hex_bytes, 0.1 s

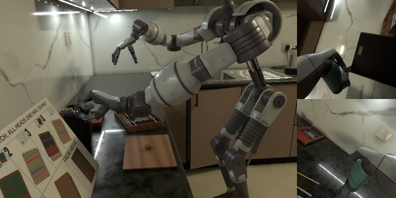R -164 219 1690, 0 100 0, -98 0 -18, 119, tips 21 -14 152, 30 130 154, 6 130 154. L -288 315 910, -79 37 -48, 59 65 -48, 0, tips 24 -47 133, 28 -68 135, 9 -54 84. Base. Camera 1284, -1 28 96, 100 4 0

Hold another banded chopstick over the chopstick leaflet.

8008008008008008000008008008008008008008008008007547FD7FE7DE7F4802FFF800800800800800800800800800800800800
